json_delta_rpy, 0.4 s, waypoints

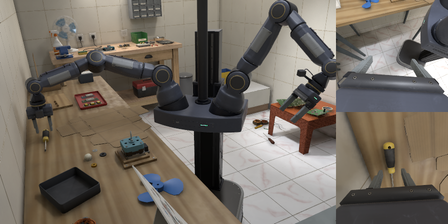R 460 -669 63, 0 0 -100, -66 75 0, 52. L 262 425 178, 22 -61 -76, -94 -34 0, 110. Base. Camera 1400 376 640, -85 -35 -38, -36 93 -5

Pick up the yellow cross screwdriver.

{"right": {"position": {"x": 1.1, "y": 0.0, "z": -4.4}, "rotation": {"roll": -0.1, "pitch": 0.3, "yaw": 0.5}}, "left": {"position": {"x": 0.1, "y": -0.1, "z": 0.0}, "rotation": {"roll": -0.1, "pitch": 0.0, "yaw": 0.0}}, "base": {"forward": -0.2, "left": 0.5, "turn_left": 0.0}}
